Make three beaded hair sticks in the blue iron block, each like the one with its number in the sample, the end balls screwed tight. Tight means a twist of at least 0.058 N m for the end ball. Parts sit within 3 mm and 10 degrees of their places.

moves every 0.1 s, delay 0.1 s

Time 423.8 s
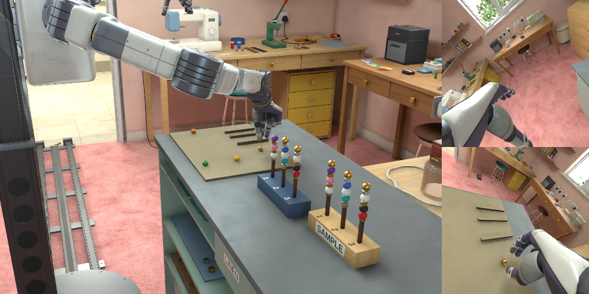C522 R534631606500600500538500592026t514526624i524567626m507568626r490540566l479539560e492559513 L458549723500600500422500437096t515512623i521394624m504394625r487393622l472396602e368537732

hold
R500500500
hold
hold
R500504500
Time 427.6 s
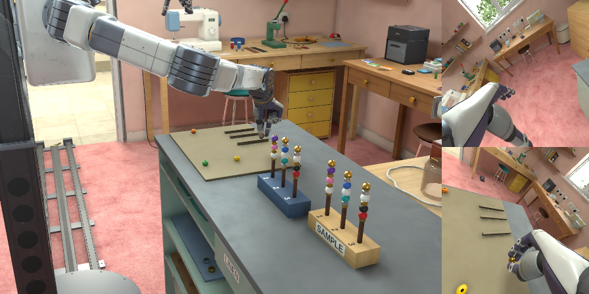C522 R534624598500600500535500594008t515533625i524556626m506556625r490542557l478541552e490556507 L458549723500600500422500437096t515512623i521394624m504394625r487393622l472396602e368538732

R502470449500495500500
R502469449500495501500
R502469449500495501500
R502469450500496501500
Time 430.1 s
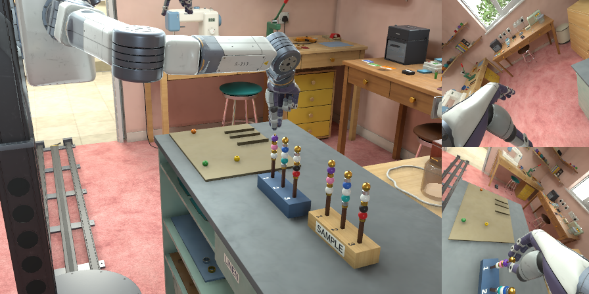C522 R538597541500600500518500598008t515533625i524556626m506556625r490542557l478541552e467541476 L458549723500600500422500437096t515512623i521394624m504394625r487393622l472396602e368538732

R501506501
R501506501
R500505501
R500504500
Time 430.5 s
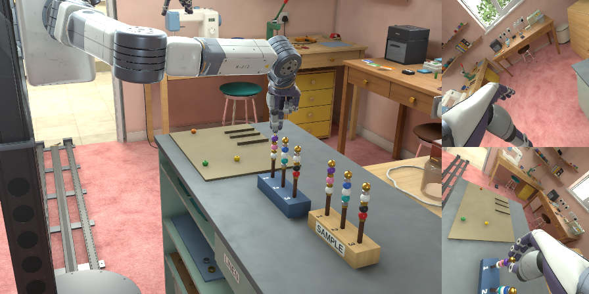C522 R538599542500600500518500598008t515533625i524556626m506556625r490542557l478541552e468542476 L458549723500600500422500437096t515512623i521394624m504394625r487393622l472396602e368538732

R500503500
R500503500
R500502500
R500502500
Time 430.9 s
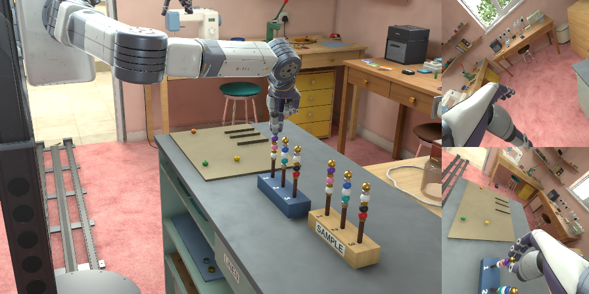C522 R538601542500600500518500598008t515533625i524556626m506556625r490542557l478541552e468542476 L458549723500600500422500437096t515512623i521394624m504394625r487393622l472396602e368538732

R500502500
R500502500
R500502500
R500502500
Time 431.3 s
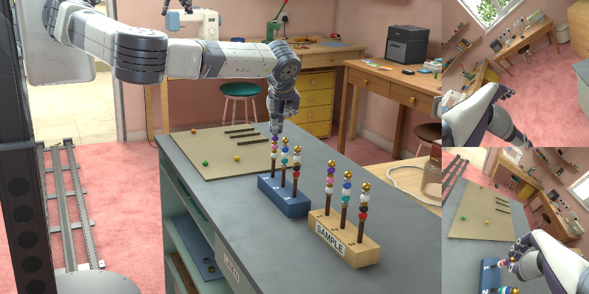C522 R538602542500600500518500598008t515533625i524556626m506556625r490542557l478541552e468542476 L458549723500600500422500437096t515512623i521394624m504394625r487393622l472396602e368538732

hold
R500500500
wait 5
R499500501500508500500t501510497i498494498m500496498
R498500501500517500500t501514495i498492497m500495497r500501499
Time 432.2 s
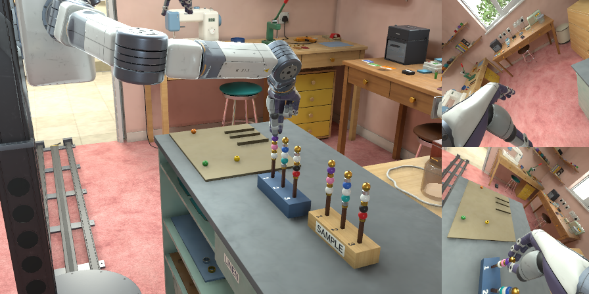C522 R538602542500600500518500598007t515534625i524556626m506556625r490542557l478541552e468542476 L458549723500600500422500437096t515512623i521394624m504394625r487393622l472396602e368538732

R498500501500529500500
R498501500500537500500t502514496l500500499
R499501500500541500500t503513496m500494498
R499500500500542500500
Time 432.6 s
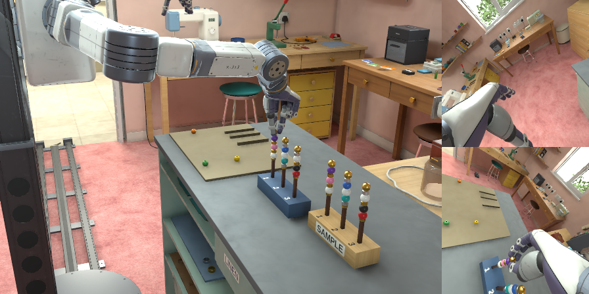C522 R538602542500600500549500587006t514535624i524556625m506556625r490543557l478541552e463541473 L458549723500600500422500437096t515512623i521394624m504394625r487393622l472396602e368538732

R500500501500542500500
R500501501500543500500
R501501500500545500500
R501500500501547500500
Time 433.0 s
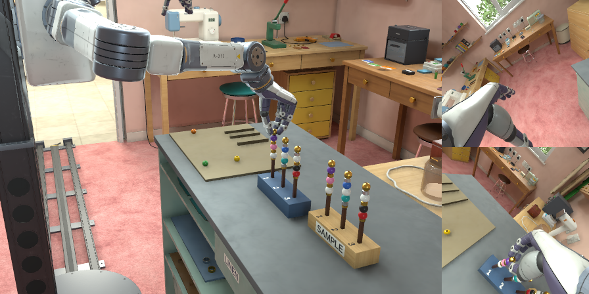C522 R537602542500600499587501550006t514534624i524556625m506556625r490543557l478541551e460540471 L458549723500600500422500437096t515512623i521394624m504394625r487393622l472396602e368538732

R501500500500551500500
R501501500500557500500e531508522
R501501501500562500500
R501500500499563500500
